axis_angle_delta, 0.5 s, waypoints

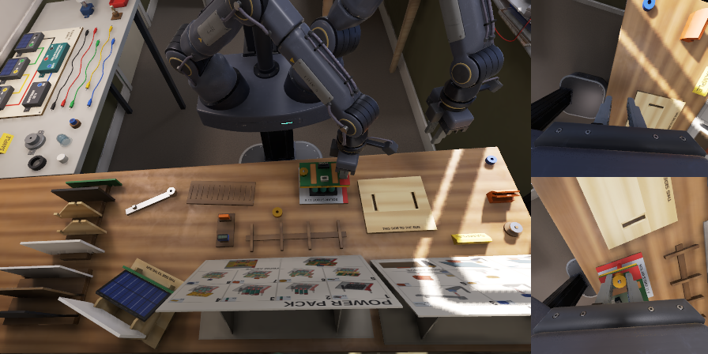R 374 214 941, 0 0 -100, 96 -28 0, 22. L 303 450 981, 0 0 -100, 99 17 0, 27. Base. Camera 787 77 1659, -49 -10 -87, 0 99 -11

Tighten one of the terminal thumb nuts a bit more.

right position: 0.0 0.0 0.0; rotation: -0.05 0.04 -1.00 3.2; gripper: 1.2
left position: 0.0 0.0 0.0
